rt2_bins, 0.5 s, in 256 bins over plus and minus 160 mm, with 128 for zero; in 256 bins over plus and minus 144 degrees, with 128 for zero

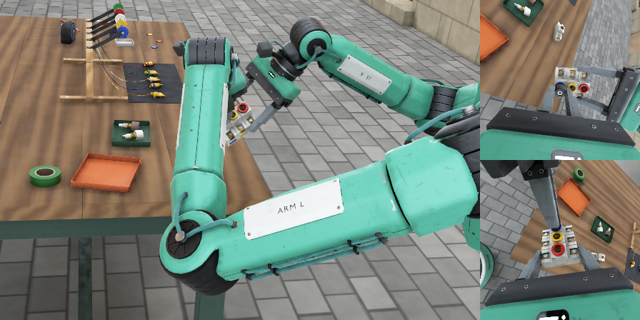R 677 13 153, 41 41 -81, 90 -3 44, 70. L 673 85 166, 33 -56 -76, -35 -82 45, 22. Camera -167 980 657, 59 -68 -43, -72 -68 9

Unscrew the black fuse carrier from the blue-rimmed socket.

0 128 128 128 128 128 128 121 127 129 129 123 161 168 226
